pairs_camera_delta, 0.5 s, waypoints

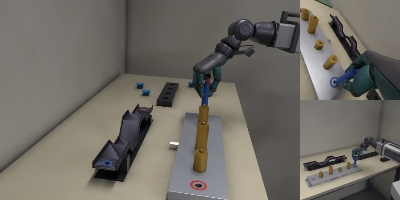R 179 -22 994, -5 95 32, -95 5 -30, 12, tips 16 32 121, 23 61 122, 6 57 123, -8 28 65, -17 31 57. Base. Camera 1214, 4 -95 -32

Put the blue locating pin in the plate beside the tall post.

position x=-1 y=+4 z=-4 rotation rx=-0.2 ry=-0.2 rz=+0.1 grip=-12 thumb thumb_x=+1 thumb_y=+19 thumb_z=-8 index index_x=-1 index_y=-9 index_z=-3 middle middle_x=-1 middle_y=-11 middle_z=-5 ring ring_x=+0 ring_y=+1 ring_z=-2 little little_x=+0 little_y=+0 little_z=+1 | base forward=+0 left=+0 turn_left=+0.0
